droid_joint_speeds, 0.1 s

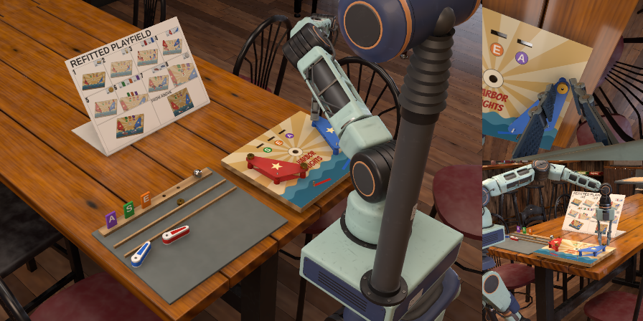R joints 19 70 -49 59 49 70 82, 522 -427 86, -1 0 -100, 57 -82 0, 30. Torso joints 364. Base. Camera -446 907 1154, 55 -57 -61, -72 -69 0

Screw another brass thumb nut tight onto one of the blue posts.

[0.09, -0.09, 0.25, 0.02, -0.21, -0.10, -2.09, 0.78, 0.004, 0.000, 0.000, 0.00]
